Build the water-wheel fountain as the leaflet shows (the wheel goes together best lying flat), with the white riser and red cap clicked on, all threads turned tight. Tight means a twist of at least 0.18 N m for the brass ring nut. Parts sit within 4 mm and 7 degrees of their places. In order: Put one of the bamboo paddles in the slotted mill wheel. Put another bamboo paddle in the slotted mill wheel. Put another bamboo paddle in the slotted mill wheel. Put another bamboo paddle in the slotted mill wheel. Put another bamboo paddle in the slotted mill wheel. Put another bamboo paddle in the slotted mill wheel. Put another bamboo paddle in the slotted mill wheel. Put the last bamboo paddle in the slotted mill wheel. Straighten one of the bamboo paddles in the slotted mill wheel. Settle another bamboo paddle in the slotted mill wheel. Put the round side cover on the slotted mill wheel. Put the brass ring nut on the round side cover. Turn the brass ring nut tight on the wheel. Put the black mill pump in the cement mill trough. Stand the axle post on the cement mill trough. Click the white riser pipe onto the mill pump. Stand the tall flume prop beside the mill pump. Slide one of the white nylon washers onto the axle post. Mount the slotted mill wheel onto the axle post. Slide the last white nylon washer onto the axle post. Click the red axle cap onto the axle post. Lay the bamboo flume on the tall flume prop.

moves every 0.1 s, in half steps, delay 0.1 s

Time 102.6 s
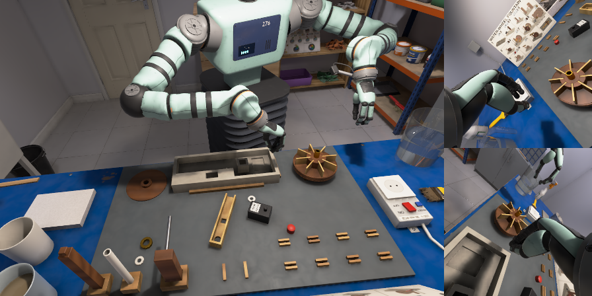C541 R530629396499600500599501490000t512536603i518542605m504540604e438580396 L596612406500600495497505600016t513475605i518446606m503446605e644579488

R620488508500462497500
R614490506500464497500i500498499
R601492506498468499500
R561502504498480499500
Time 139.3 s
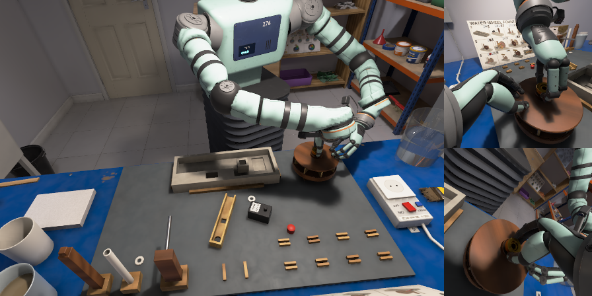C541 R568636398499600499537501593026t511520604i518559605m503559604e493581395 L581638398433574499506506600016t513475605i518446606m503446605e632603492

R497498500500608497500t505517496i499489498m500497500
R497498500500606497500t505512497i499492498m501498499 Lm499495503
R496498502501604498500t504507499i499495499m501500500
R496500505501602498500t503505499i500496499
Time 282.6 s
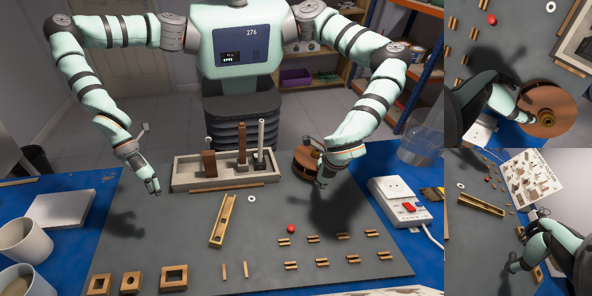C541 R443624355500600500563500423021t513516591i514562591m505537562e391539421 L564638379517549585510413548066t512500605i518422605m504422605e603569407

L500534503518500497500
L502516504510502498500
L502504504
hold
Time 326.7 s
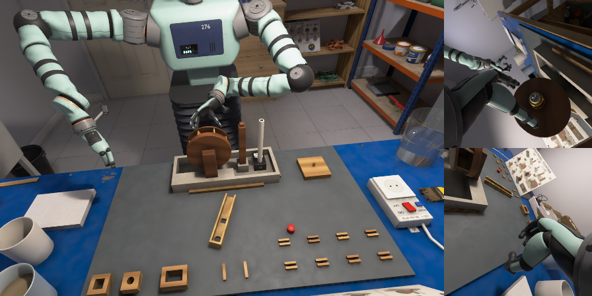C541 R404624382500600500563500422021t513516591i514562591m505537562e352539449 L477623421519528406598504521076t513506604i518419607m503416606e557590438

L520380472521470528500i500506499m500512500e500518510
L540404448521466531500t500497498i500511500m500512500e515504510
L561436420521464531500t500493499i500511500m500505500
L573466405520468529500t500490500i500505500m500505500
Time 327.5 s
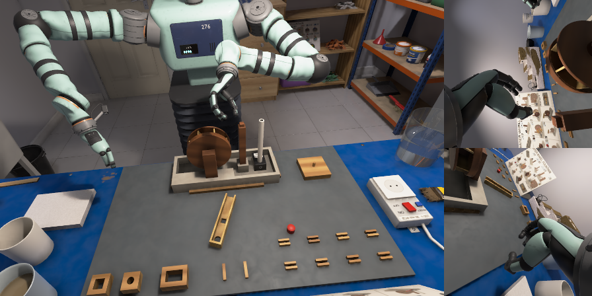C541 R404624382500600500563500422021t513516591i514562591m505537562e352539449 L499594392536570438568526569035t513486605i518438605m504438605e571584443

L580500397518470525500t500502500i500497500m500498500e519478505
L576520402520470529500t500502500m500498500
L571542408521470531500
L562570419521470528500
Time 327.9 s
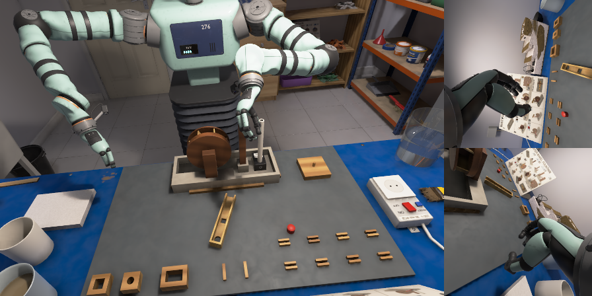C541 R404624382500600500563500422021t513516591i514562591m505537562e352539449 L515596370532585459545525586031t513482604i518439605m503438605e575579444

L552592434520470527500
L546602442518470525500
L545606446518470525500
L543608448518472525500
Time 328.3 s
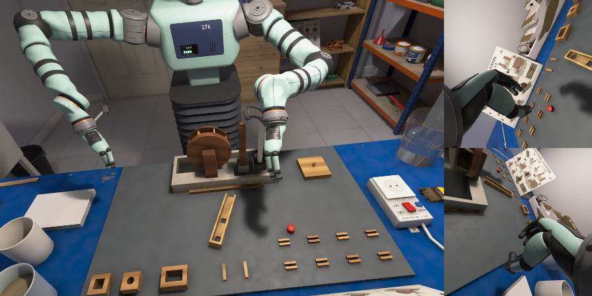C541 R404624382500600500563500422021t513516591i514562591m505537562e352539449 L527615354520596480519516597033t513484604i518438605m503437605e570584443

L542608449518474525500
L536600457516476521500
L528590466511480515500
L517566483505488507500
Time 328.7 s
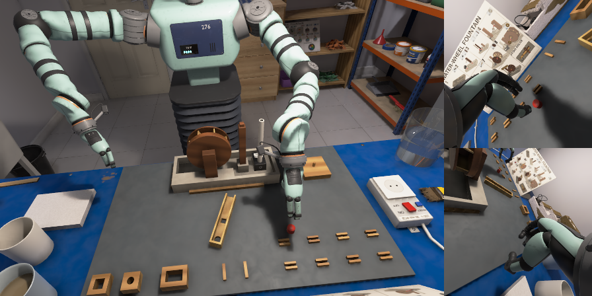C541 R404624382500600500563500422021t513516591i514562591m505537562e352539449 L535638343503600497498503600033t513484604i518438605m503437605e558589438

L507544498502496501500
L500522503
hold
L502500504
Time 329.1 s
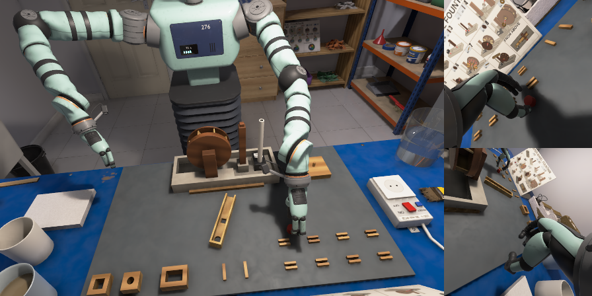C541 R404624382500600500563500422021t513516591i514562591m505537562e352539449 L537649341499600501492499600033t513484604i518438605m503437605e550590435

L502498504
hold
hold
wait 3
L501494506
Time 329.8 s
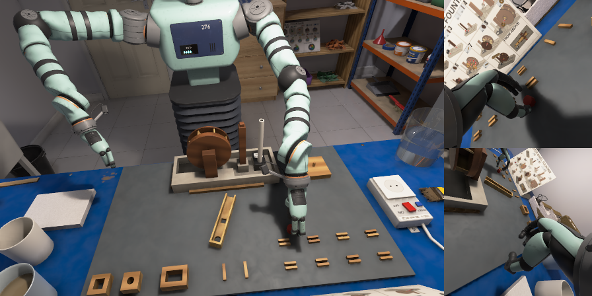C541 R404624382500600500563500422021t513516591i514562591m505537562e352539449 L537650341500600500492500600033t513484604i518438605m503437605e550590435

hold
hold
hold
L500508503
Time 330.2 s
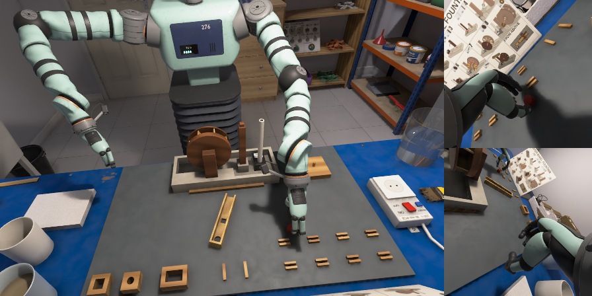C541 R404624382500600500563500422021t513516591i514562591m505537562e352539449 L537650341500600500492500600033t513484604i518438605m503437605e550590435

L502518501
L502520501
L500518503
L502510504
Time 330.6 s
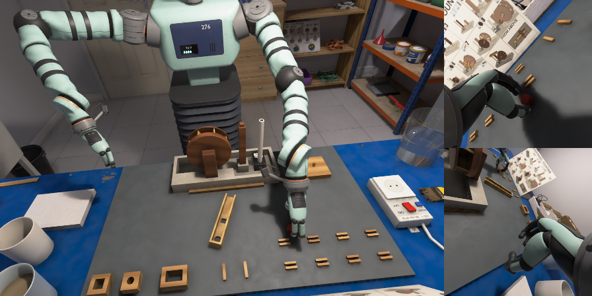C541 R404624382500600500563500422021t513516591i514562591m505537562e352539449 L537653340500600500492500600033t513484604i518438605m503437605e547590434

L501500506
hold
hold
Lt500497500i500502500m500502500
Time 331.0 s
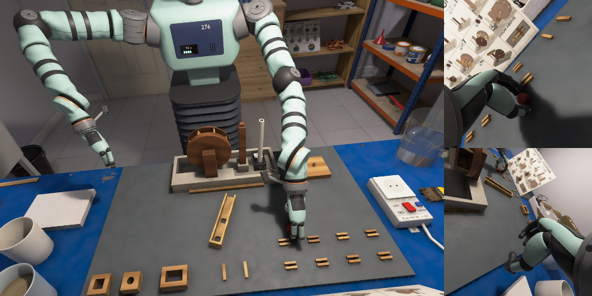C541 R404624382500600500563500422021t513516591i514562591m505537562e352539449 L537655340500600500492500600033t513484604i518438605m503437605e545590434

L499496504500502500500t500492500i500507500m500508500
Lt500498500i500501500m500501500
L502496504t500494499i500503500m500502500
Lt500497500i500503500m500504500
hold
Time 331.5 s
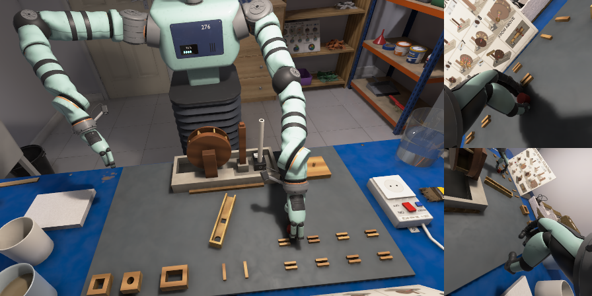C541 R404624382500600500563500422021t513516591i514562591m505537562e352539449 L537655340500600500493500600025t513479604i518441605m503441605e545590434

Lt500498500i500504500m500505500
L501492506497498500500t500501500i501500500m500501500
L501478506t500494498i500503499m500501499
L498462506498502499500t501488497i499507498m500503499
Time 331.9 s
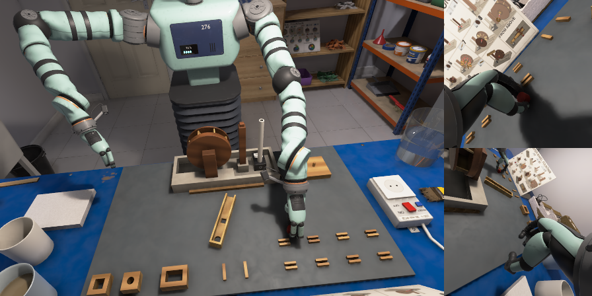C541 R404624382500600500563500422021t513516591i514562591m505537562e352539449 L537655340500600500493500600018t513477604i518445605m504446605e546590434

L483442512496508492500t501486496i499509497m500504498
L463426519493516484500e544490510
L447416526489524475500t501487496i500511497m500504498
L436408530486530470500m500504499
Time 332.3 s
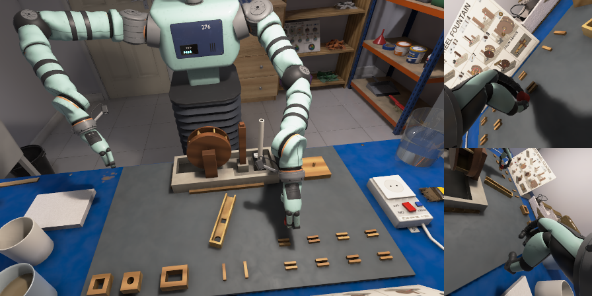C541 R404624382500600500563500422021t513516591i514562591m505537562e352539449 L533643342506600496499504600014t513474604i517445605m503448604e554590437

L431406531485532467500
L431406531485532467500
L431406531485532467500
L432408532485530467500
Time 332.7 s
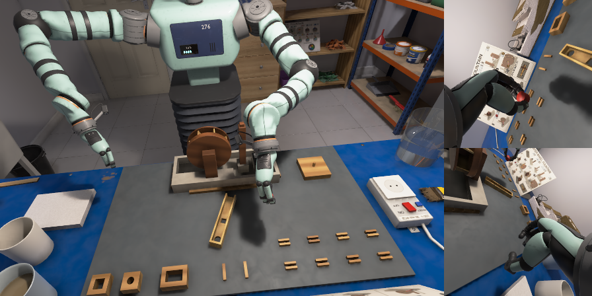C541 R404624382500600500563500422021t513516591i514562591m505537562e352539449 L519623348527594480524513596014t512474604i518446605m503449604e559586437

L431412536484532466500e490466481
L428418547484534466500e488466483
L427438564485534464500e489480488
L427458580484534463500e488492493
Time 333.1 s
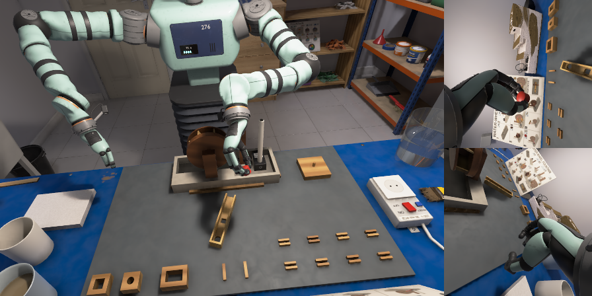C541 R404624382500600500563500422021t513516591i514562591m505537562e352539449 L504604355543581460550515585014t512474604i518446605m503449604e558580434

L431480591482534465500e485504496
L433492597484532466500e481510498
L433500600485530467500e473514496
L434502602485530467500e465516492
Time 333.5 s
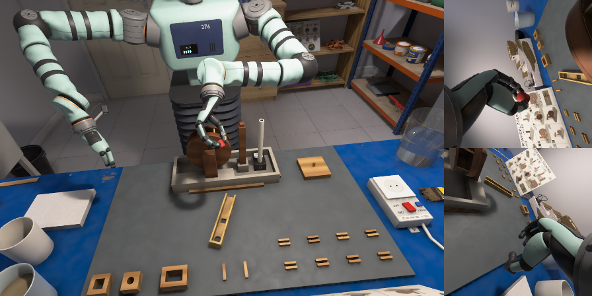C541 R404624382500600500563500422021t513516591i514562591m505537562e352539449 L488598373549562439573509568014t512474604i518446605m503449604e555580433

L434502602487532466500e458518491
L436502600485532464500e450518492
L439506600482532465500e447518495
L447516602482532465500e450518498
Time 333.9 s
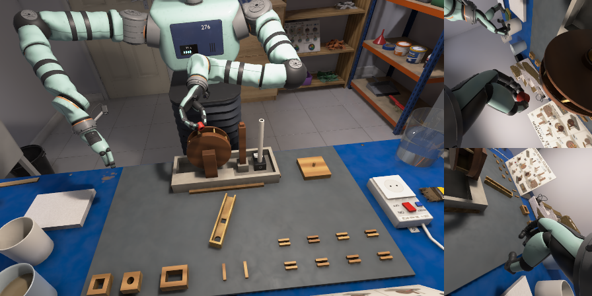C541 R404624382500600500563500422021t513516591i514562591m505537562e352539449 L474599394546541421587495548014t512474604i518446605m503449604e547584432

L471538598482536462500e472512500
L499562590482538459500e499504502
L527582574483536460500e517494501
L547592557484532463500t503487496m501502499e528486500
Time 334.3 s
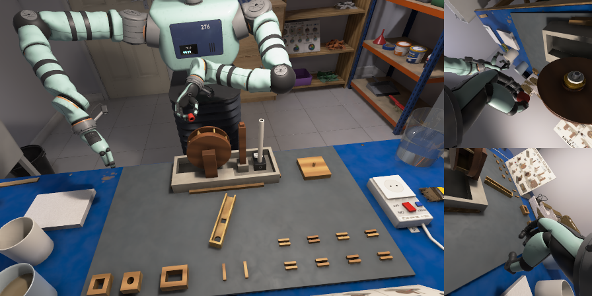C541 R404624382500600500563500422021t513516591i514562591m505537562e352539449 L466607415530517406593474525014t512474604i518446605m503449604e541587432

L554594547485530467500e524486499
L551584539487528471500e515486497
L533552514492516481500
L515518489
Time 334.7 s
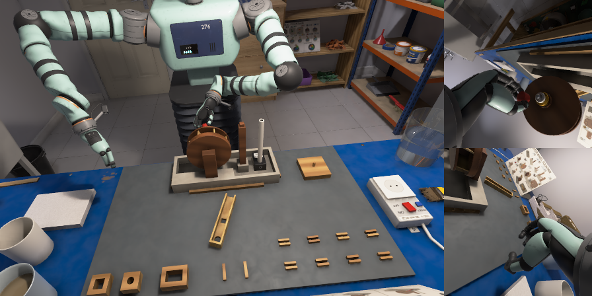C541 R404624382500600500563500422021t513516591i514562591m505537562e352539449 L476626426509500400588454508014t513474604i518446605m504448604e545585432

L504502485503500497500t502489497i499509497
L502498491501500498500t502492498i499507498m500501500
L503498497
L503498500t501491498
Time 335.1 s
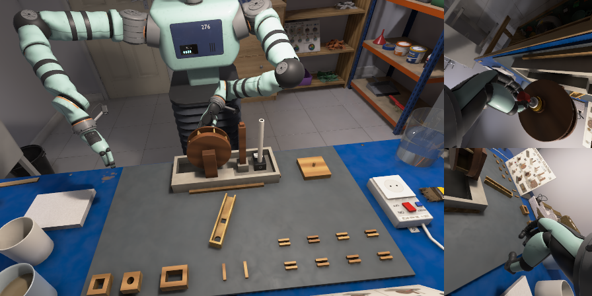C541 R404624382500600500563500422021t513516591i514562591m505537562e352539449 L477628423507499400587450507014t514474604i518446605m504448604e546582431

hold
hold
hold
hold
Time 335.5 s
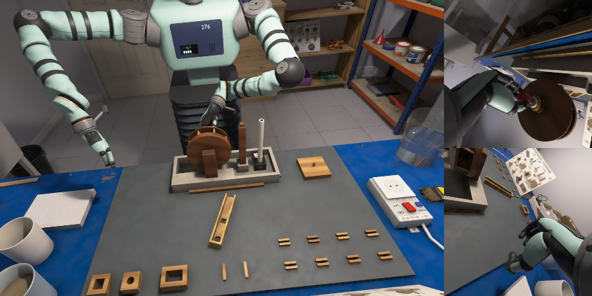C541 R404624382500600500563500422021t513516591i514562591m505537562e352539449 L478628423507499400587450507015t514474604i518446605m504448605e546582431

L502498501
hold
L502498501
hold
L502498501
hold
L503496497
L500494490
L500494484
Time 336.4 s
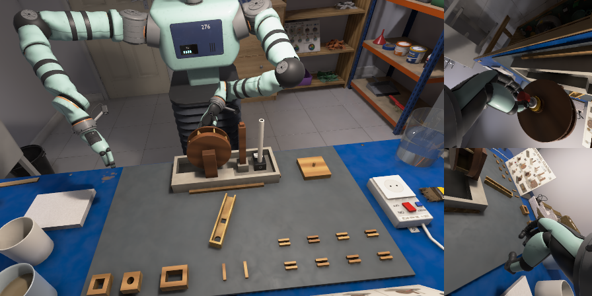C541 R404624382500600500563500422021t513516591i514562591m505537562e352539449 L478628422507499400587450507015t514474604i518446605m504448605e546581431

L501496483
L501496486
L503496490t500491497
L504496493
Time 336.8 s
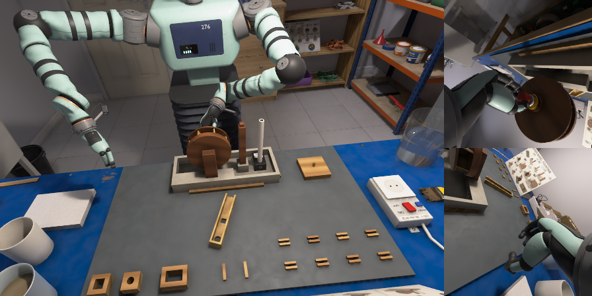C541 R404624382500600500563500422021t513516591i514562591m505537562e352539449 L477628419507499400587450507015t514474604i518446605m504448605e546578430

L501498496
hold
hold
hold
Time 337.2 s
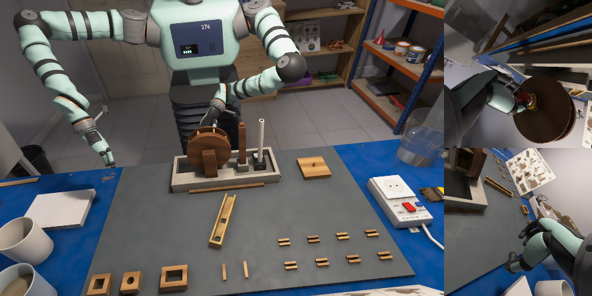C541 R404624382500600500563500422021t513516591i514562591m505537562e352539449 L477628417507499400587450507014t513474604i518446605m504448605e546577429

hold
hold
L504496495t501485495i499511496m500503498e494490498
L503496490t502480493i499514495m500505498e493486496
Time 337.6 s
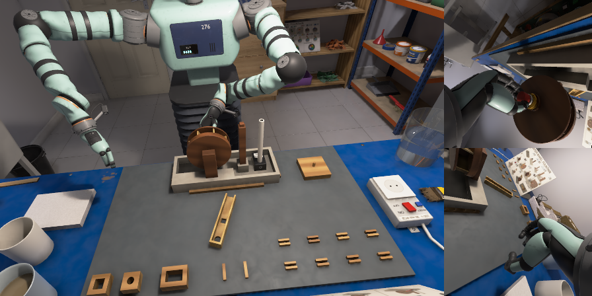C541 R404624382500600500563500422021t513516591i514562591m505537562e352539449 L477628417507499400587450507014t513474604i518446605m504448605e546577429

L503498487i499515495e497488497
L503498487t503478491i499516494m500506498e500490497
L504498485t504474489i499518493m500507497e497488497
L504498483498498499500t505472487i500519492e497488497
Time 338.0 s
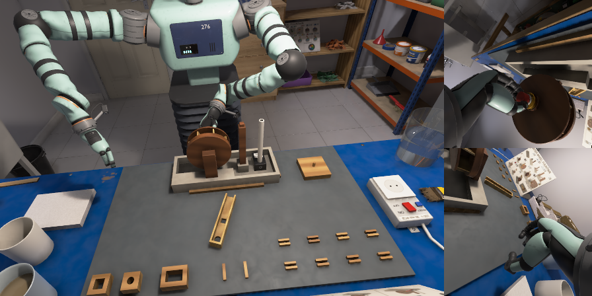C541 R404624383500600500563500422021t513516591i514562591m505537562e352539449 L478628415507499400587450507013t511474604i517447605m503449604e546575428

Lt506471486i500520492m501507497
L505502488t506471487i499519493
Lt506473488i497517493m501506498
L505502488500500500500
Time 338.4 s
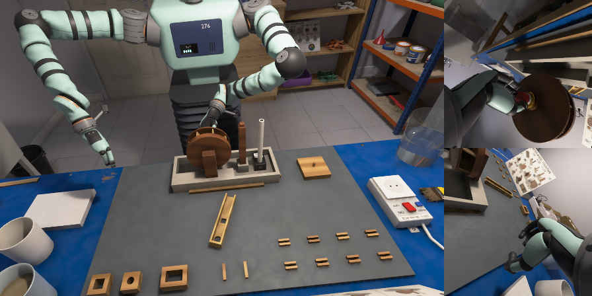C541 R404624383500600500563500422021t513516591i514562591m505537562e352539448 L478627414508498400586450507012t511473604i520448605m503450603e545574428

Lt506476490i497515494m500504499
Lt506478491i498513495m500503499
Lt507479492i498512496
Lt507480493i499511496m501502500
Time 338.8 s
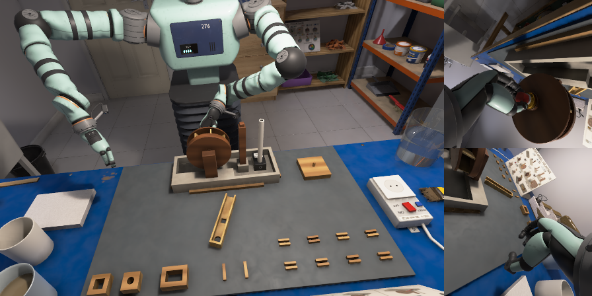C541 R404624383500600500563500422021t513516591i514562591m505537562e352539448 L478627414507498400587450507012t510474604i518448604m503450604e545574428

L504500498
L503500505i499512496
L502500507t507479493m500503499
L501498511
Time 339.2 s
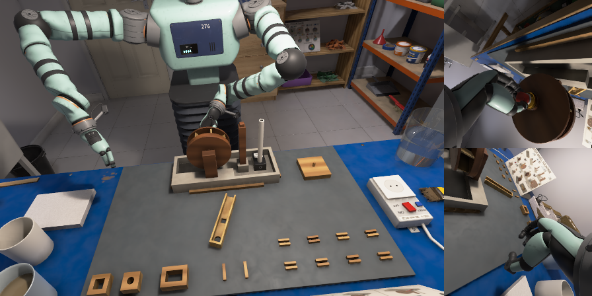C541 R404624382500600500563500422021t513516591i514562591m505537562e352539448 L478628415507498400586450507013t511474604i518447605m504449604e546575429

L501498511
L501498508
Lt506482494i500513496
Lt506484494i500512496m500502499
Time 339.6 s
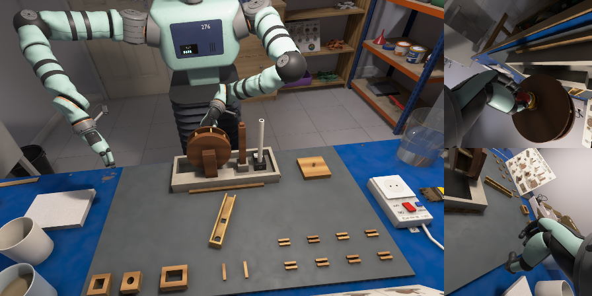C541 R404624382500600500563500422021t513516591i514562591m505537562e352539448 L478628415508498400586450507013t512473604i517446605m503449605e546576429

Lt505485494i499511496
Lt504486495
Lt503490497i499508498m500501500
L501498508t501496499i500503499
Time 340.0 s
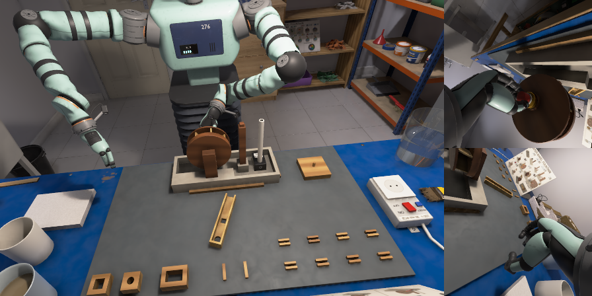C541 R404624382500600500563500422021t513516591i514562591m505537562e352539449 L478628416508498400586450507013t513474604i518446605m503449604e546576429

Lt500501500i501500500m500499500
L501498508i501499500m500499500
L502498510t500501500i500498500m500498500
Lt500502500i500498500m500497500
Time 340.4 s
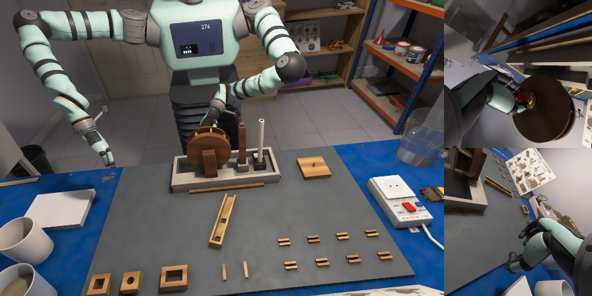C541 R404624382500600500563500422021t513516591i514562591m505537562e352539449 L478628416508498400586450507016t513475604i518445605m503448605e546577429

L501498508t500506500i500495500m500493500
L499496517t500507500i500494500m500492500
L500496528i499496500
L499498536i499499500m501497500e495524506
